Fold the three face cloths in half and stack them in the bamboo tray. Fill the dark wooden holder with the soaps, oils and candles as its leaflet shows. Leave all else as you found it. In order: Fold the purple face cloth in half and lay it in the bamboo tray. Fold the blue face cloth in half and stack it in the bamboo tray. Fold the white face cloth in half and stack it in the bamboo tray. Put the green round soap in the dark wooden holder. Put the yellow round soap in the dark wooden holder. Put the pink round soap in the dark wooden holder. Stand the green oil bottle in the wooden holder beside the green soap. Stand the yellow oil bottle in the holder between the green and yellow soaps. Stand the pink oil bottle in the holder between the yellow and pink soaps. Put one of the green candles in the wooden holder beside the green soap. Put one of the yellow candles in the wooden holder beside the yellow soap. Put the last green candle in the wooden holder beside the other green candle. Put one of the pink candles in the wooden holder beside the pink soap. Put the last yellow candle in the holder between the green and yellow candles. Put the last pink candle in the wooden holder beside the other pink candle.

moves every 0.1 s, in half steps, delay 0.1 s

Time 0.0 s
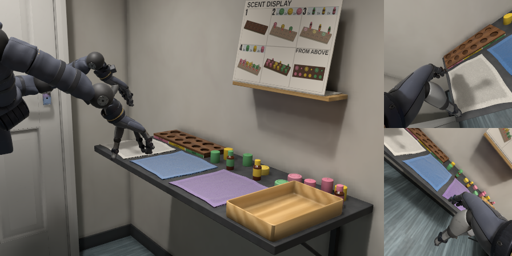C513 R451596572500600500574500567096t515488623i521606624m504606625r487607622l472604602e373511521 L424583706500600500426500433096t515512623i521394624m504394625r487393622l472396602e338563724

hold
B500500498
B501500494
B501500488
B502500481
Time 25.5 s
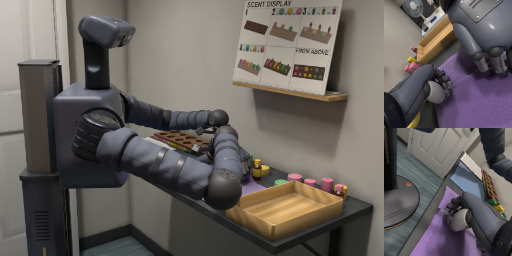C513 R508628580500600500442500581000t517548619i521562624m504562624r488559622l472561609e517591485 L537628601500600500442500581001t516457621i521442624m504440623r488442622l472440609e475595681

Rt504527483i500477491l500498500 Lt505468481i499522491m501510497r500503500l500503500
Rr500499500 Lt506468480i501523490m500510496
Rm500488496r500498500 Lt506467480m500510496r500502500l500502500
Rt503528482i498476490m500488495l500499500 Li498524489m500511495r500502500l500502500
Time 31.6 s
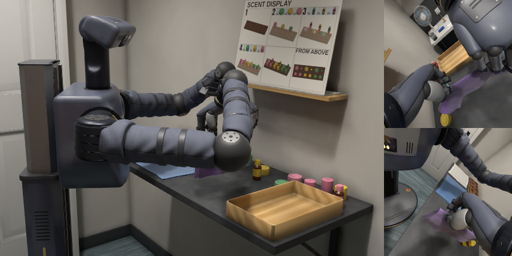C513 R512586576500600500441500581000t516548620i518562626m504560625r488555622l472556609e521568486 L542586597500600500442500581000t516456622i522442626m503445625r488450622l472449609e490576674

R511498483 L513500485
R517500478 L517500478
R521500473 L521498473
R522500471 L524498472
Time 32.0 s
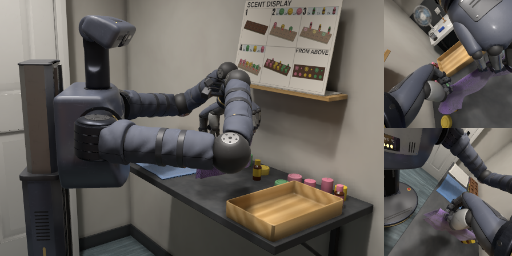C513 R515586572500600500441500581000t516548620i518562626m504560625r488555622l472556609e520569483 L545586593500600500442500581000t516456622i522442626m503445625r488450622l472449609e494576670

R524500468 L526500469
R526500465 L528500466
R527498463e492494473 L527500463
R529500461 L529500461
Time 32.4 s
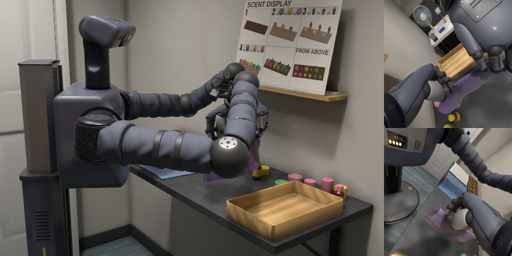C513 R520586565500600500441500581000t516548620i518562626m504560625r488555622l472556609e518569477 L550586586500600500442500581000t516456622i522442626m503445625r488450622l472449609e499575663

R530500460 L530500463
R530500460 L531498461
R530498460 L531498461
R530498460 L530500463
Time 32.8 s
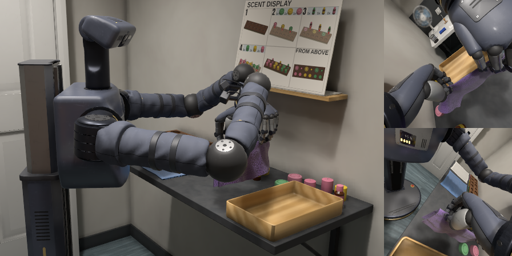C513 R527586556500600500442500581000t516548620i518562626m504560625r488555622l472556609e516570472 L557585577500600500442500581000t516456622i522442626m503445625r488450622l472449609e505574655

R529500461 L530500463
R527500463 L529500464
R526500465 L526500465
R522500467 L524500468
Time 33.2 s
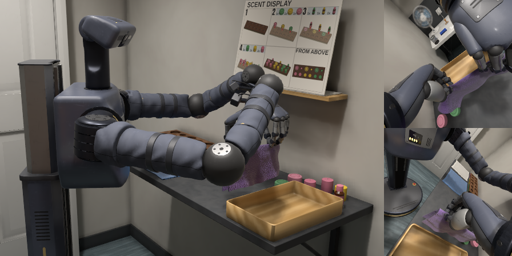C513 R533586547500600500442500581000t516548620i518562626m504560625r488555622l472556609e515570468 L563586569500600500442500581000t516456622i522442626m503445625r488450622l472449609e509572646

R523500470 L523500470
R521504473 L522506474
R518512474 L521512476
R517520475 L518520476
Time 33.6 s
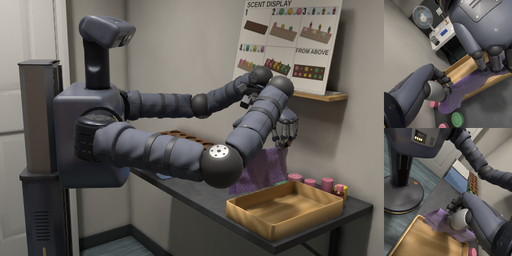C513 R538586541500600500441500581000t516548620i518562626m504560625r488555622l472556609e513571466 L568586562500600500442500581000t516456622i522442626m503445625r488450622l472449609e511571639

R517528475e491506484 L518528476e506504480
R517534475 L517534478
R516536477 L517536478
R515534478 L516534480
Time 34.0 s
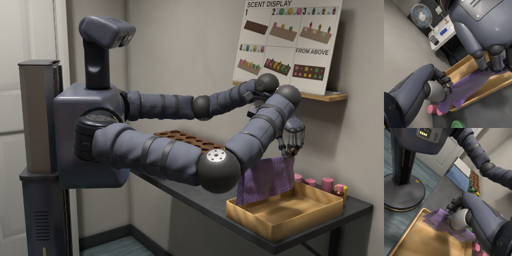C513 R542593535500600500441500581000t516548620i518562626m504560625r488555622l472556609e511574463 L572593557500600500442500581000t516456622i522442626m503445625r488450622l472449609e512573634

R515532481 L515532481
R511528483 L513528485
R510524485 L512524486
R510520485 L510520485
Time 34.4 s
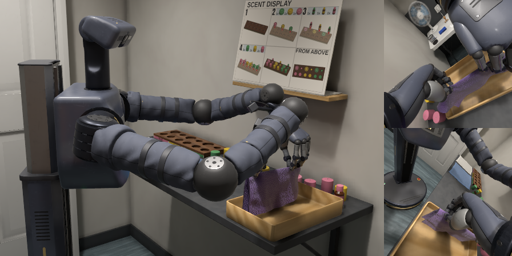C513 R545599531500600500441500581000t516548620i518562626m504560625r488555622l472556609e510576461 L575599553500600500442500581000t516456622i522442626m503445625r488450622l472449609e513576630

R510520485 L509520487
R510520485 L511520488
R509520487 L511518488
R508520488 L510518490
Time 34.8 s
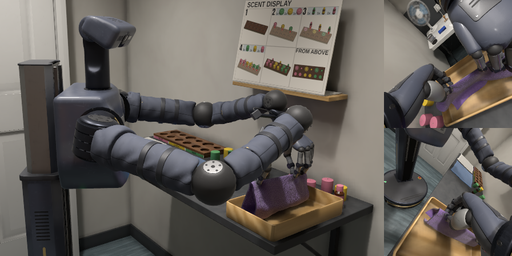C513 R547604528500600500441500581000t516548620i518562626m504560625r488555622l472556609e509578460 L577604550500600500442500581000t516456622i522442626m503445625r488450622l472449609e513577626

R508520488 L508518488
R509520487 L509520487
R509520487 L511520488
R509520487 L511520488
